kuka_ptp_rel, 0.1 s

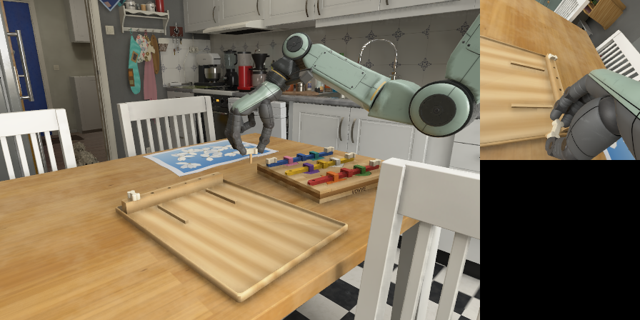R joints 23 19 97 28 -90 -45, 635 -119 122, 1 0 -100, 88 47 1, 26, tips 19 32 148, 31 78 150, 8 78 150, -13 51 67. Torso joints 655. Camera 376 633 321, 34 -90 -28, -94 -35 -2

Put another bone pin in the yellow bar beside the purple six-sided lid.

PTP_REL {A1 2.78, A2 -0.02, A3 -0.22, A4 2.51, A5 -3.21, A6 -5.61}
GRIP(11.7)
